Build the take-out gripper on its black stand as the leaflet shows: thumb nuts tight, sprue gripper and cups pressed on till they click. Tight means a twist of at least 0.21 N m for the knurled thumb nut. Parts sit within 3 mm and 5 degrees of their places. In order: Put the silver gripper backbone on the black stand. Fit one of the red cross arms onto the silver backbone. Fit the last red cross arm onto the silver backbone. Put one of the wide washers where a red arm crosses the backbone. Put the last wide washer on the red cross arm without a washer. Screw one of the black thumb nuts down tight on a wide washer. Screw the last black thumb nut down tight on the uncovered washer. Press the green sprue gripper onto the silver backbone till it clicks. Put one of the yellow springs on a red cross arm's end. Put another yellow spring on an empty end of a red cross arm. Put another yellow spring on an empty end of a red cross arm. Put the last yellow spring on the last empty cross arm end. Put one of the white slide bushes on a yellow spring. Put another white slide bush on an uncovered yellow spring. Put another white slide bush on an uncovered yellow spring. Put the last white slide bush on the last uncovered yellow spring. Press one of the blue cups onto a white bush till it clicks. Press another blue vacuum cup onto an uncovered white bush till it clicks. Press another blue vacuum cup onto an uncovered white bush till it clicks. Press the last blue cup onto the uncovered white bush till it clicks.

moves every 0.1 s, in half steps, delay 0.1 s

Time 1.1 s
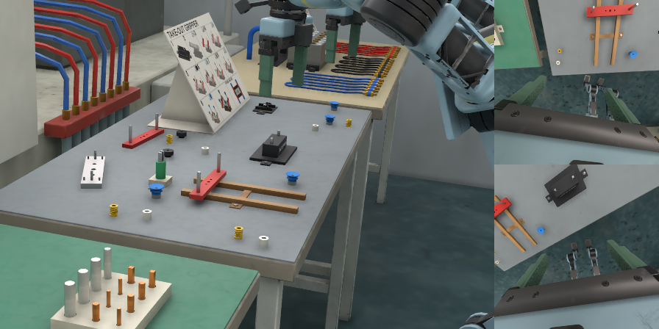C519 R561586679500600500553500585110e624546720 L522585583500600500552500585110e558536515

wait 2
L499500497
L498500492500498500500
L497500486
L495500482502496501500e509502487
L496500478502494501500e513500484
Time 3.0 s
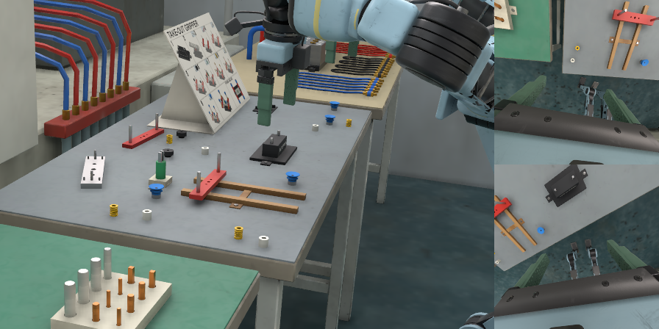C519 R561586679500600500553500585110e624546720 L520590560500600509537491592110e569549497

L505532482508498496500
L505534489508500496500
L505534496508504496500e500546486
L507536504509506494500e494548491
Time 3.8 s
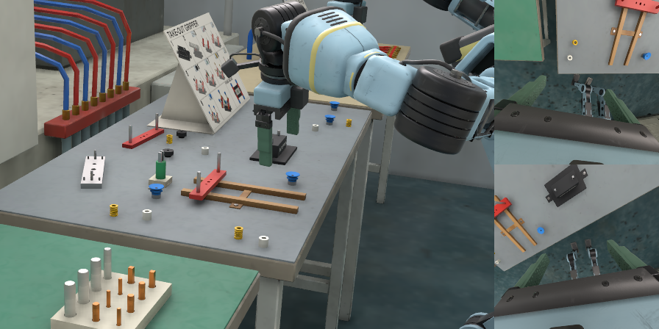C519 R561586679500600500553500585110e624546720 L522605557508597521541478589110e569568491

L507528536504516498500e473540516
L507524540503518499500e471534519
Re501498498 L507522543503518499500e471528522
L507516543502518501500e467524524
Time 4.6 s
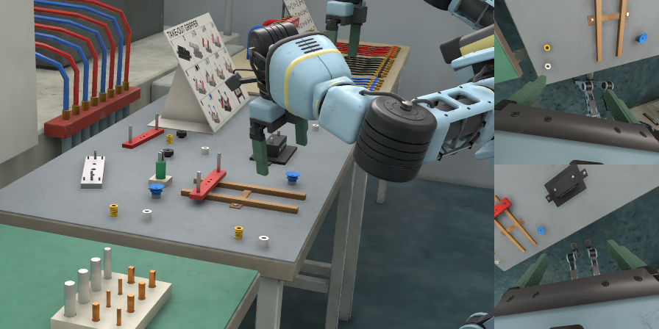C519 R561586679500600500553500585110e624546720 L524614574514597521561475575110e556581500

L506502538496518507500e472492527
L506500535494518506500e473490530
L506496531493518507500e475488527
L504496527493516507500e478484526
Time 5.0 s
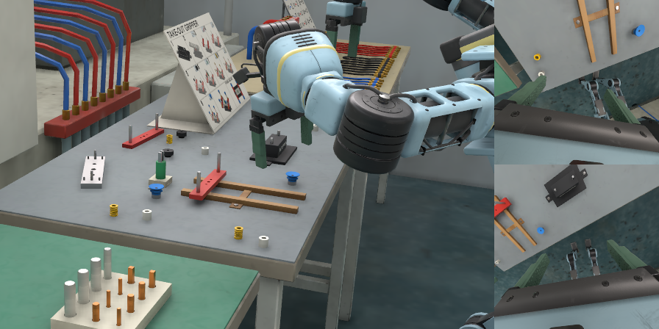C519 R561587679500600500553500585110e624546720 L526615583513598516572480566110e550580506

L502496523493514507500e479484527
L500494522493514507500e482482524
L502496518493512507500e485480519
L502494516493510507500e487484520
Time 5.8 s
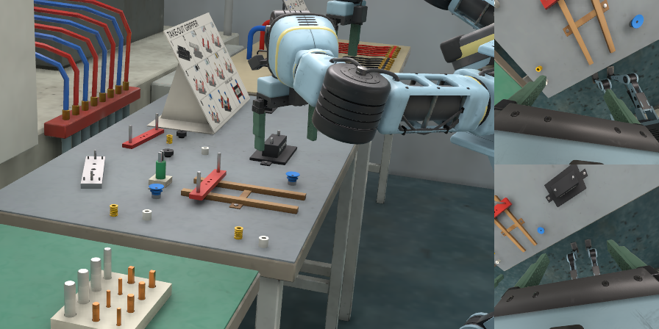C519 R561586678500600500553500585110e624546720 L526612591503600504585496553110e543572516

L499496504497504505500
L499496504498502503500e498490506
Le499488504
hold
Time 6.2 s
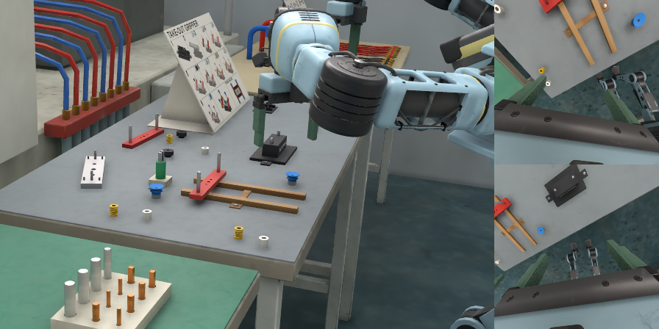C519 R561586679500600500553500585110e624546720 L526612592500600500586500550110e542570518

hold
hold
hold
B506497500
B516493501
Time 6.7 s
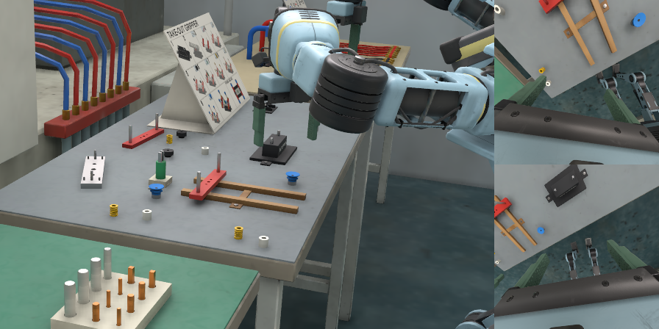C519 R561586679500600500553500585110e624546720 L526612592500600500586500550110e542570518

L498500503 B526488501
B536484501
B544480501
B551476502
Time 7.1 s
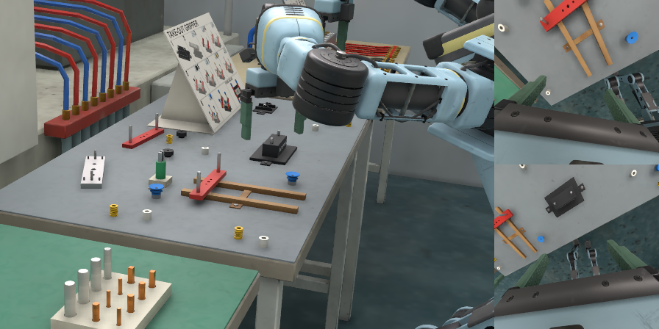C519 R554586689500600501553500585110e618546729 L519612603500600501586500551110e536570526

B555474502
B558473502
B560473502
B560473502
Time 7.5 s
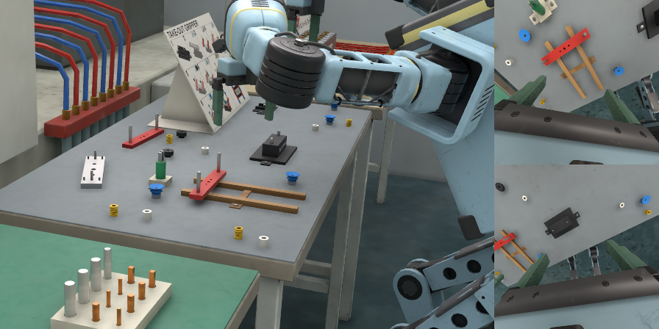C519 R538586712500600500553500585110e603546751 L504612625500600500586500551110e523570547

B558474502
B553476501
B547478501
B540481501
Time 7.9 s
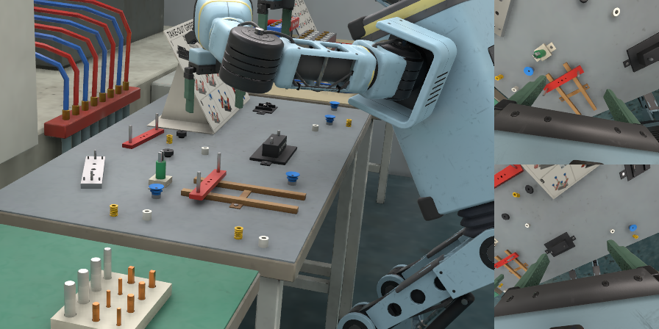C519 R522587734500600500552500585110e587546773 L489612647500600500586500552110e508570570

B531485501
B522490501
B512495501
hold
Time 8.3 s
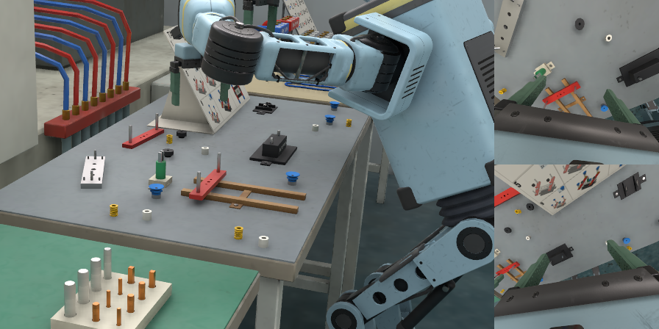C519 R515587745500600500552500585110e578546786 L481612658500600500585500552110e499570583

hold
hold
hold
hold
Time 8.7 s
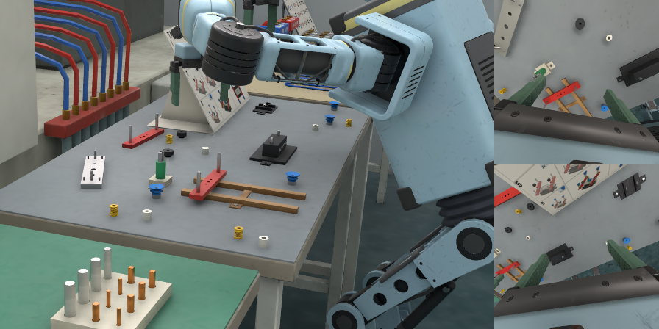C519 R515586744500600500552500585110e577546787 L482612657500600500585500552110e499570583

hold
hold
R516516513500506500500 L482510495500504500500
R530534530498514499460 L459522489500508500460
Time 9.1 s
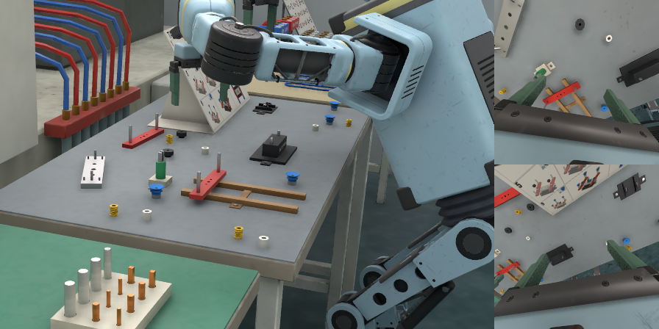C519 R515587744500600500552500585110e577546787 L481612657500600500586500552110e499570583

R545552547498524499460 L436532484499512502460
R556562557500532500460 L423538482499516502460
R561568560500534500460 L415542479500520500468
R563568561500534500460e569526555 L413544478500520500500
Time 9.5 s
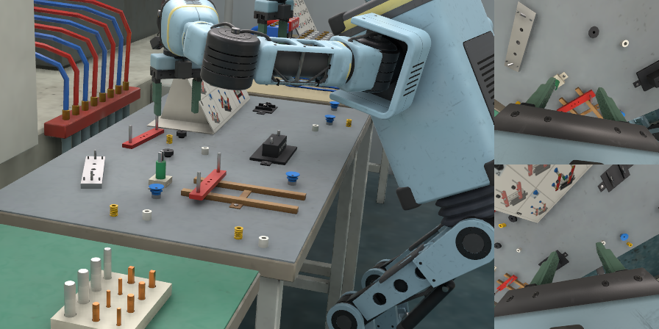C519 R525599755500600500568500573064e586551798 L467619654500600500590500543070e498572583

R563568561498534499500 L413546478499520502500
R561566560498534499500 L412544480499520502500e485506526
R559562556501532498500 L412542480499520502500
R552556549501526498500 L412544480501520503500
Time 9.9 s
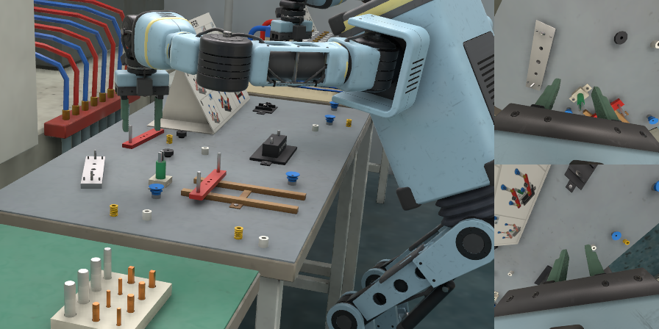C519 R539613768500600500584501554032e601558809 L448628649501600500596499529060e495575588

R539544538500518500500 L415544479501518503500
R526528527500508500500 L421538481499516502500
R513514513 L438530485499512502500
L453522491
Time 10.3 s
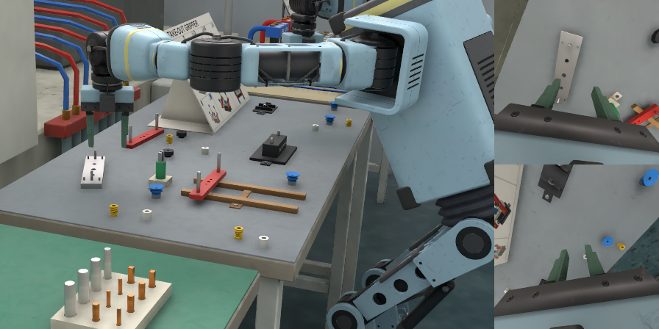C519 R546622775500600500590500544032e612563814 L431637645501600500599499516060e491578596

R500500500500500500500 L473512494501502503500
L487504498
L496500499500502500500
hold
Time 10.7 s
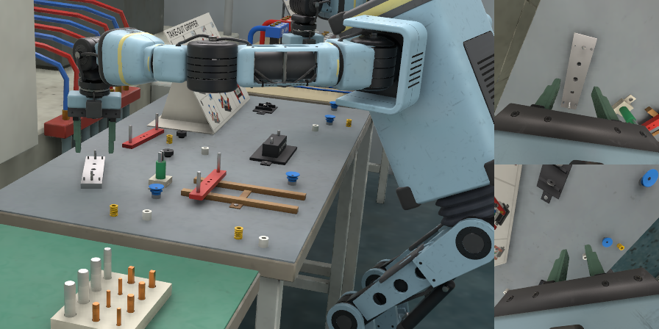C519 R547622776500600500590500544032e613563815 L426640644500600500599500514060e490580601

hold
hold
hold
L499526497500498500500
L498550496
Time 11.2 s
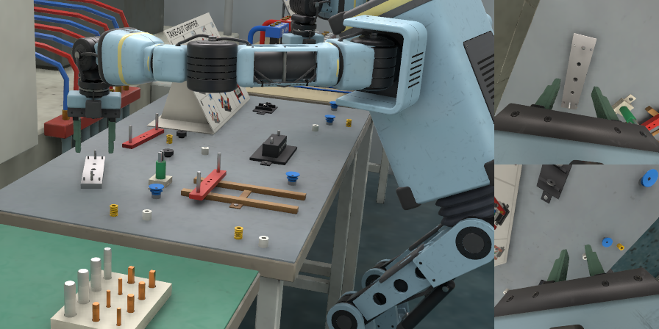C519 R547622776500600500590500544032e613563815 L426640644500600500599500514060e490580601

L498556496
L498544499e499512504
L500528500
L500512500
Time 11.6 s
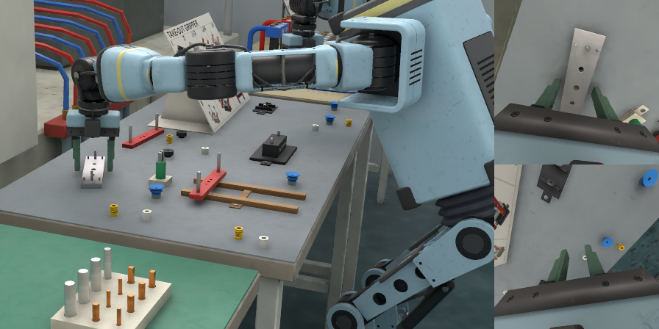C519 R546622776500600500590500544032e613564815 L425651643500600500599500515060e489584602

hold
hold
L500500500499498502470
hold
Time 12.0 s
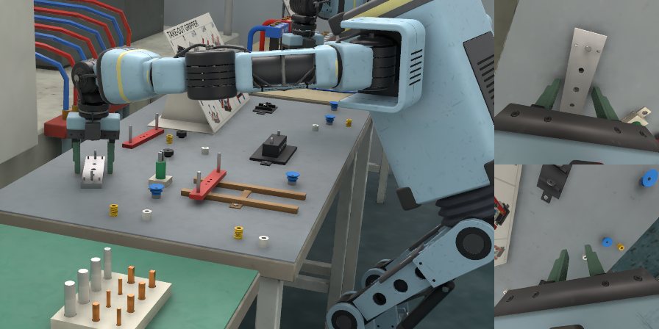C519 R546622776500600500590500544032e613564815 L425652643500600500599500515060e489584602

L500500500500500500500
hold
L500496500
L505478503
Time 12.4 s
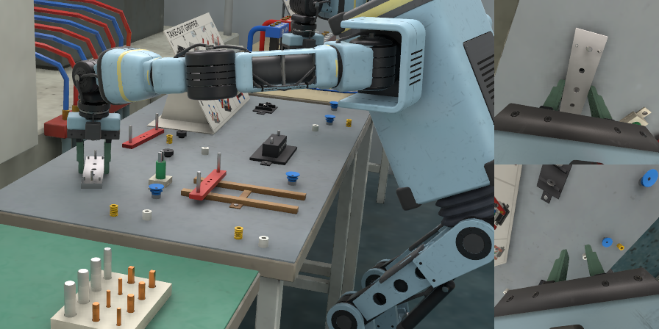C519 R546622776500600500590500544032e613564815 L425652643500600500599500515044e489584602

L513456509
L542454528500506500500
L570466547500510500500
L583478555500512500500e509486475
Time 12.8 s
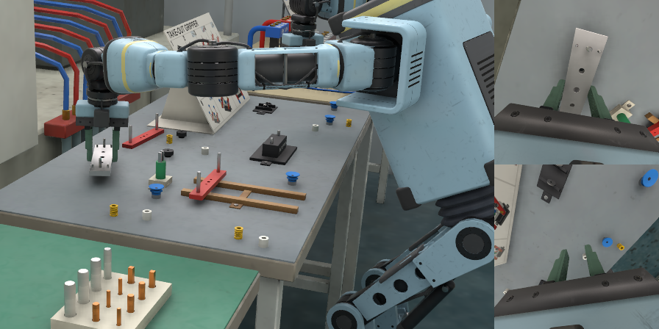C519 R546622776500600500590500544032e613564815 L431645647500600499599501512044e490581599

L588486559501514498500e507488483
L590492560501516498500e504492491
L590492560501514498500e500496500
L588488559501514498500e496494509
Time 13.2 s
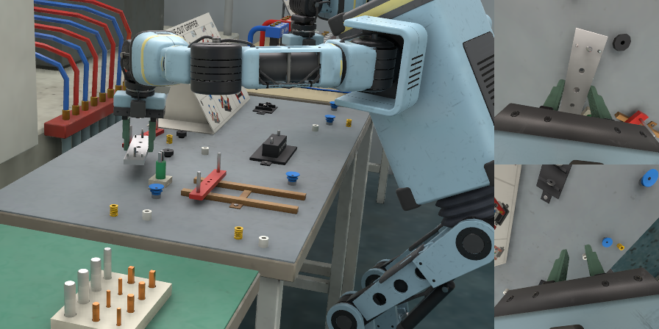C519 R546622776500600500590500544032e613564815 L450642660499600500600501502044e492579595

L589490557499514497500e493496517
L590490560501514498500e492496519
L589490562501516498500e489496527
L588490559500516500500e487496537
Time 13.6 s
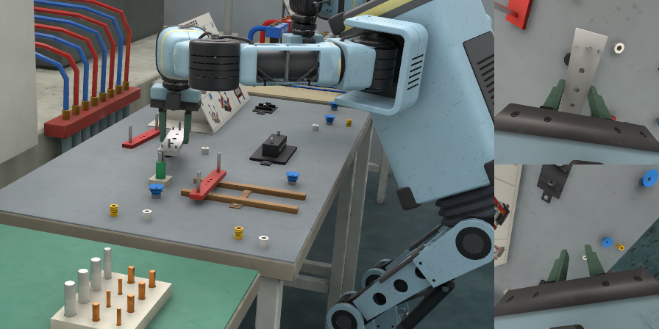C519 R546622776500600500590500544032e613564815 L472640674500600500599500490044e490578599

L588488559500514500500e487494542
L588490559500514500500e486496546
L588492559501514498500e487496556
L585490557499514497500e487494559
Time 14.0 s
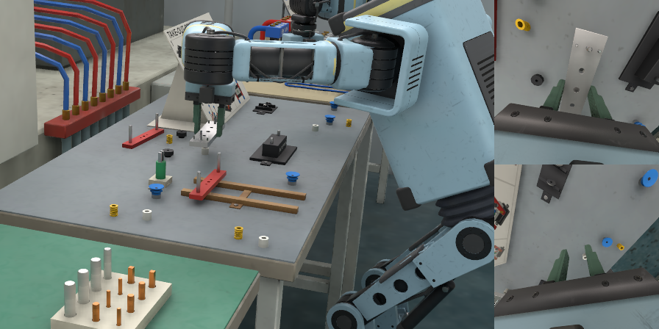C519 R546622776500600500590500544032e613564815 L488638685499600500598501480044e488577607

L578490552498512499500e489494560
L565492543500508500500e492496555
L548494532e496498543
L528496516e499498523
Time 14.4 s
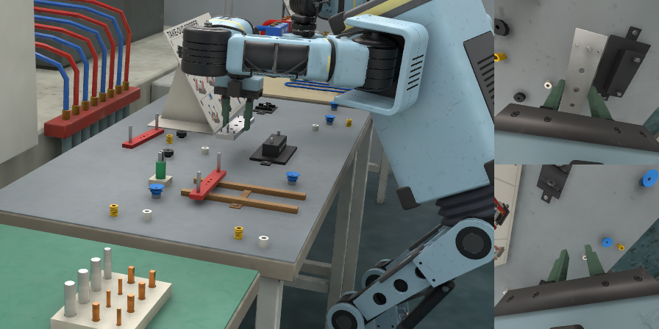C519 R547622776500600500590500544032e613563815 L504636696499600500596500473044e486576620

L510496507
L502500501
L500502500
hold
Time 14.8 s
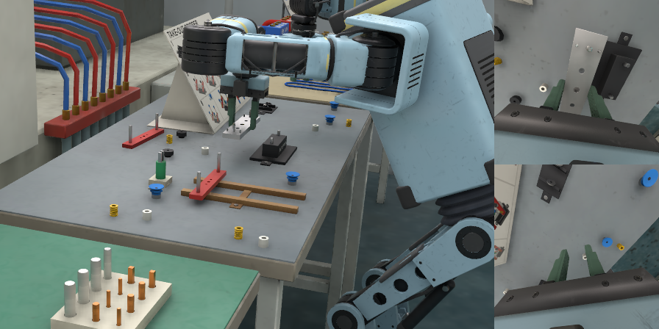C519 R546622776500600500590500544032e613563815 L506636697500600500596500473044e486576623

hold
hold
L517498499
L539498499
L557498497
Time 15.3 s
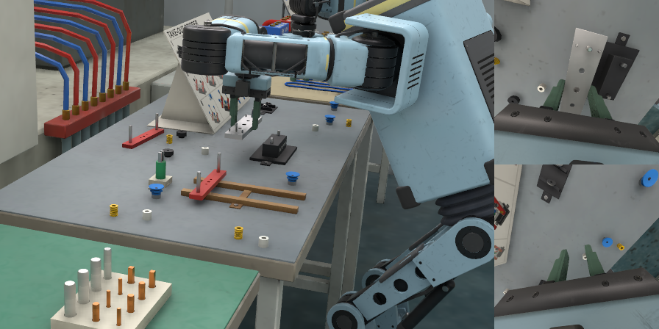C519 R546622776500600500590500544032e613563815 L510636697500600500596500474044e485576624

L569500498500498500500
L569500498
L559500498e500496529
L542500499e500494522
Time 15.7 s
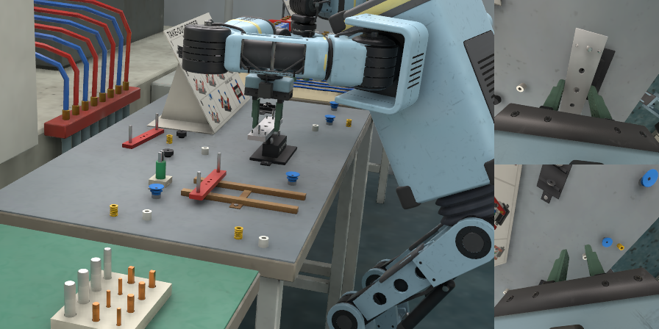C519 R546622776500600500590500544032e613563815 L523636697499600500597501474044e485577628

L524500499
L513502499
L504506501
L501508503
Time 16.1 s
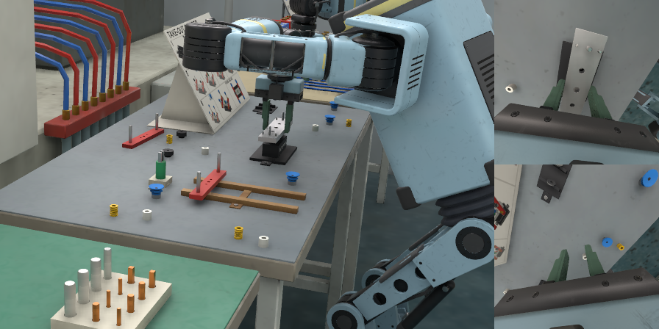C519 R546622776500600500590500544032e613563815 L528637696500600500597500474044e485576632

L501510503
L502508501
L500506500
L502506501
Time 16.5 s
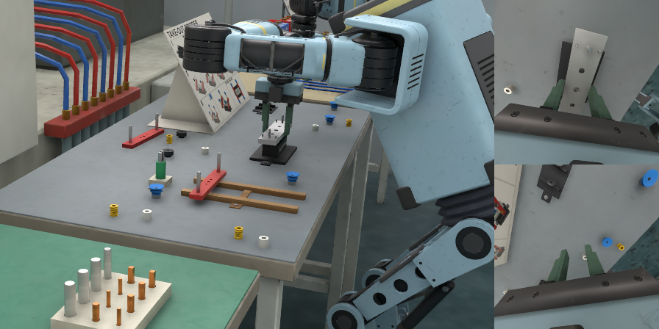C519 R546622775500600500590500544032e613563815 L527639697499600500597501474044e486577633

L502502501
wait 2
L500506500
L500512500
L500510500
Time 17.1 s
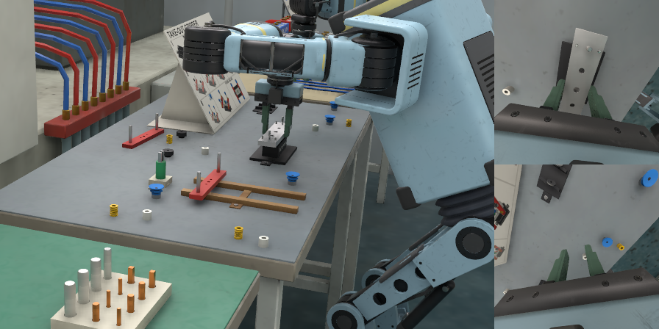C519 R546622776500600500590500544032e613563815 L527640697499600500597501474044e485578633

L500506500500500500511
hold
hold
hold
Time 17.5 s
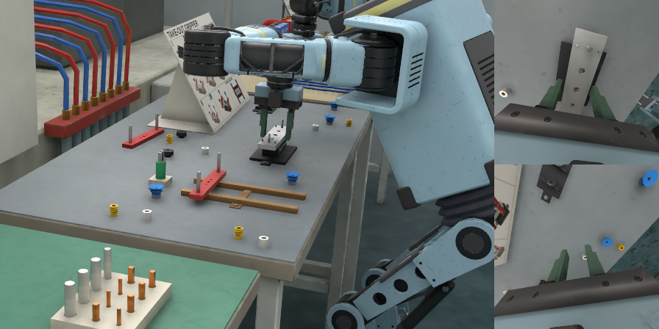C519 R547622776500600500590500544032e613563815 L527642697499600500597501474055e486579633

L500496500
L497476501
L487458501500500500489
L456464509
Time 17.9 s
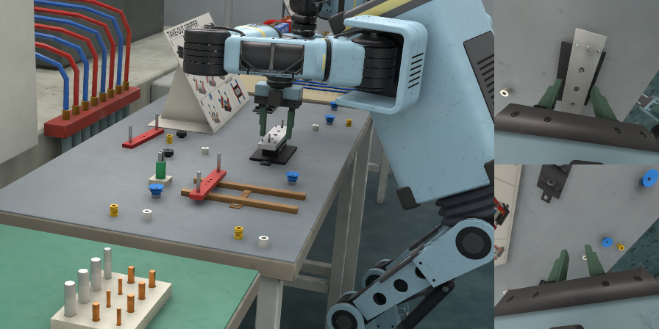C519 R546622776500600500590500544032e613563815 L527638697500600500597500474055e485577632

L421482514500502500500
L401496518500504500500e499496473
L397506518500506500500e501498484
L397510520500506500500e500504493
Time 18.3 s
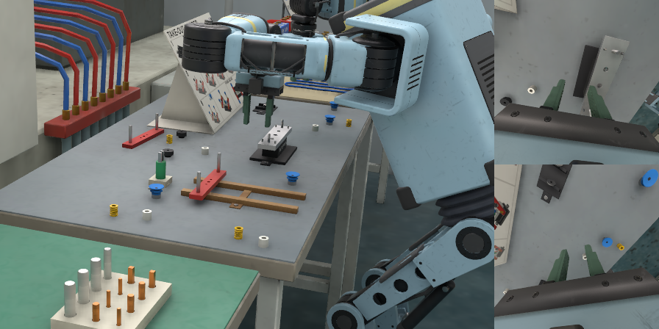C519 R546622775500600500590500544032e613564815 L510635700500600500596500472044e485576627

L396510519e500504500
L397512518499504502500
L396508519501506503500
L397512520501506503500
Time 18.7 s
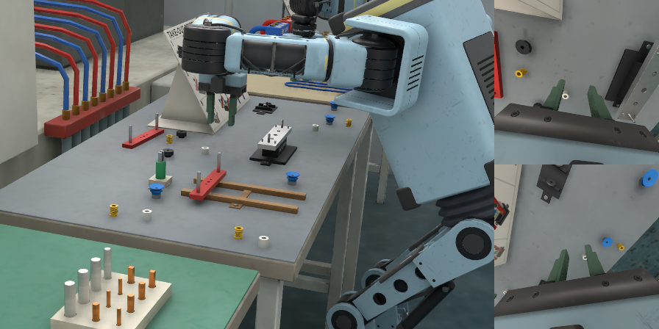C519 R546622776500600500590500544032e613564815 L490637703500600500595499470044e485577627

L396512519501506503500
L396510519e502504537
L397510520502504501500e502502547
L400508520501506503500
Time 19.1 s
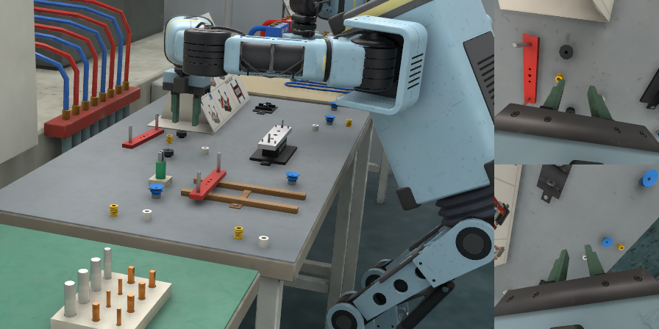C519 R546622776500600500590500544032e613564815 L468639707500600500594500466044e485579633

L408510518
L425506515
L445506511499502502500
L468504508
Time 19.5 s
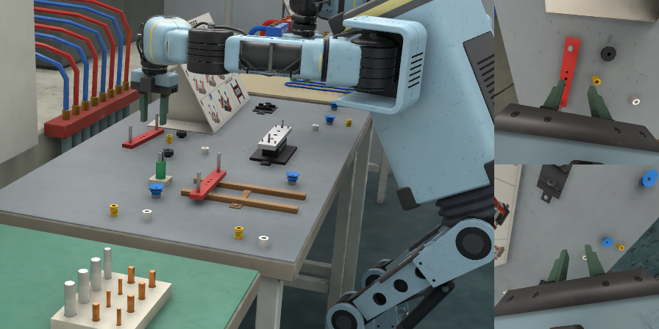C519 R546622776500600500590500544032e613564815 L449641711500600500593500463044e487581644

L487502506
hold
L499500502502500501500
hold
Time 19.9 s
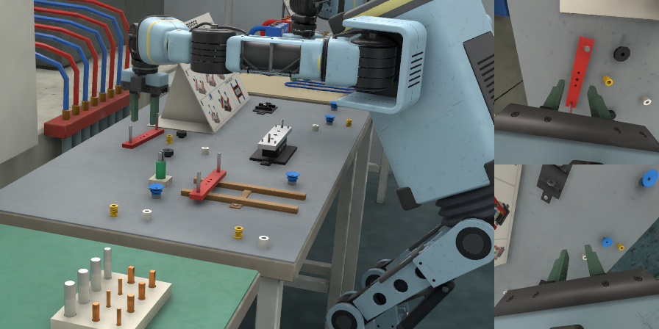C519 R546622776500600500590500544032e613564815 L444641712500600500593500462044e488581649

hold
hold
L501522498
L502542497500498500500
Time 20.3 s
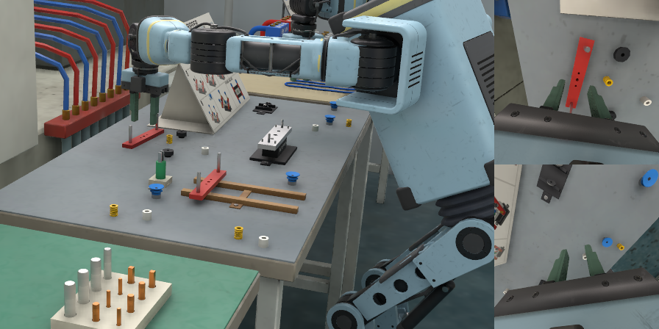C519 R546622776500600500590500544032e613564815 L444641712500600500593500462044e488581649

L502546497
L500538500
L500524500
L502510501500500500472
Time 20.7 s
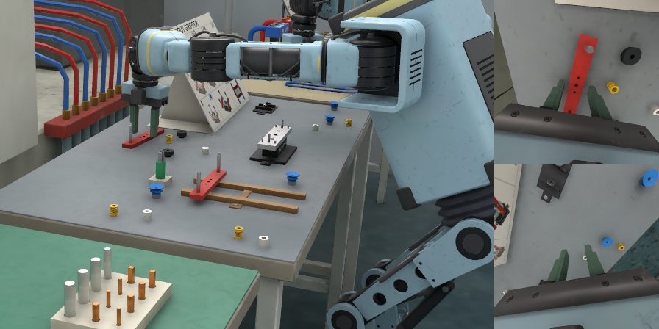C519 R546622776500600500590500544032e613564815 L444650712500600500593500463044e488586649

L500502500
hold
hold
L500496500
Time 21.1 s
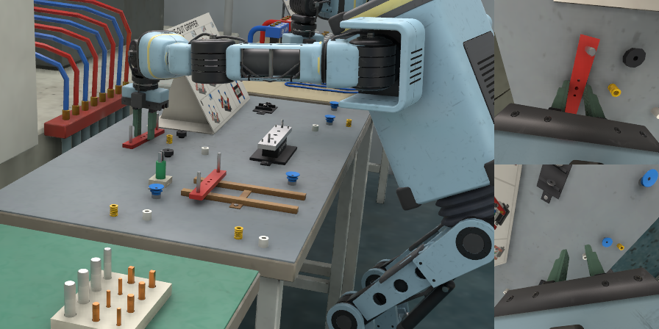C519 R547622776500600500590500544032e613564815 L444651712500600500593500463028e489587649

L506476499500498500500e497480491
L517454499500492500500
L550452497500474500500
L582464497500458500500
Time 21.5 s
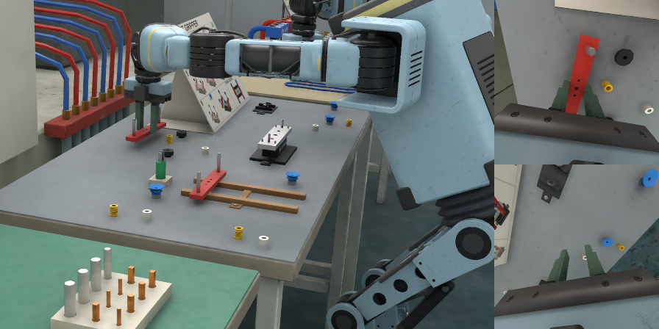C519 R546622776500600500590500544032e613564815 L447645712500600500595500468028e488583647

L593474494501450498500
L594478496501446498500e494482462
L593482494499444497500e497482472
L593482494499446497500e498486477
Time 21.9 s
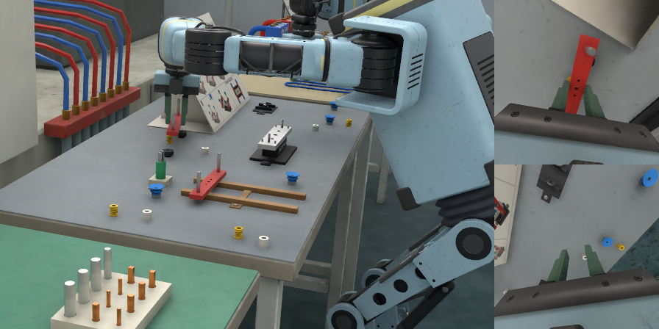C519 R546622776500600500590500544032e613564815 L467640710499600500600501505028e486579637

L593482497501446498500e499488480
L594484496501444498500e499490487
L593482494501444498500e500488493
L593482494498446499500
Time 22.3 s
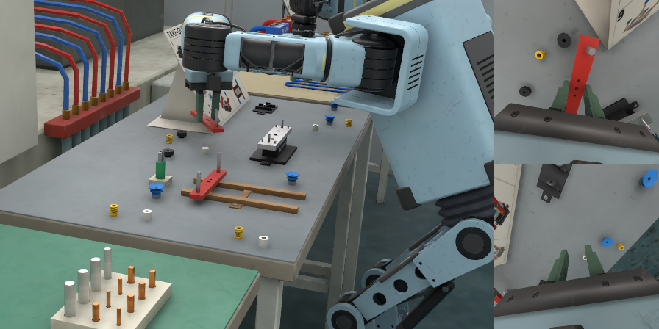C519 R546622776500600500590500544032e613564815 L486636709499600500589500545028e485577632

L592482499498446499500
L593482504501444498500
L592482511501444498500
L589482514500446500500e505482539
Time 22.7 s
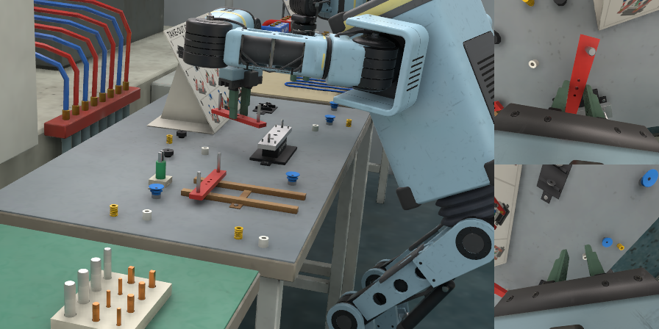C519 R546622776500600500590500544032e613564815 L506633709500600500564500577028e486575634

L590486517498448499500e509482552
L587492517499452497500e511488553
L575498514501466498500
L557504509500482500500
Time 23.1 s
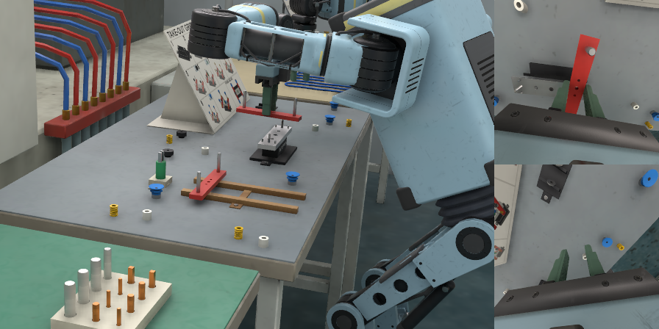C519 R547622776500600500590500544032e613564815 L527631713500600500530500595028e488571647

L533502505500492500500
L515502503
hold
hold
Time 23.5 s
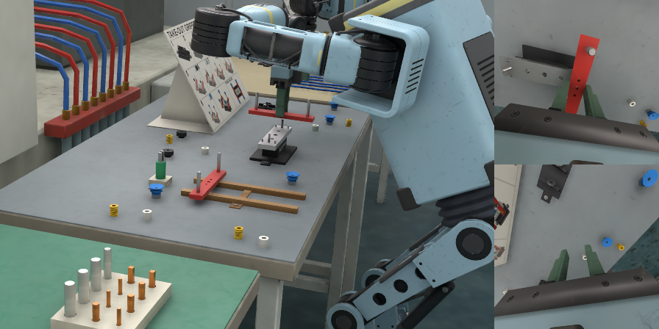C519 R546622776500600500590500544032e613564815 L531631714500600500527500596028e489571650

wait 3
L504502498
L507504497500498500500
L504506498
L500506500
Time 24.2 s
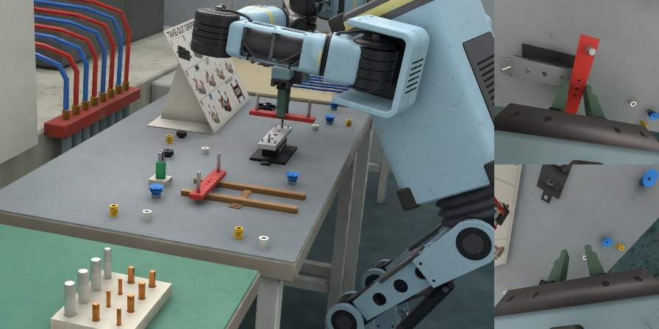C519 R546622776500600500590500544032e613564815 L532632714500600500526500597028e489572650

L497508501
L497508501
L497508501
L500508500
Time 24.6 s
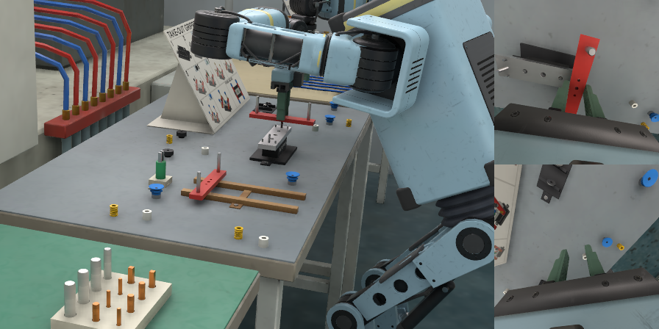C519 R546622776500600500590500544032e613564815 L532633714500600499526500597028e489573650

hold
hold
hold
L500508500
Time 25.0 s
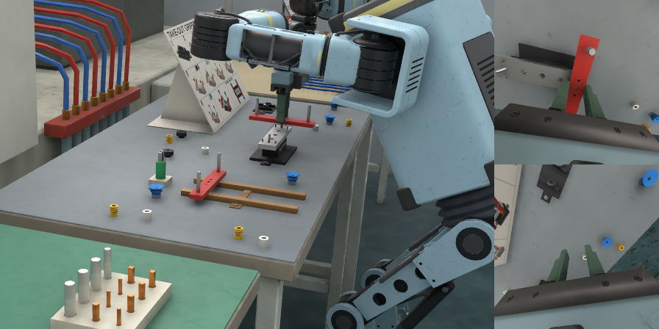C519 R546622776500600500590500544032e613564815 L532635714500600500526500597028e489574650

L500518500
L500520500
L500516500500500500511
L500508500
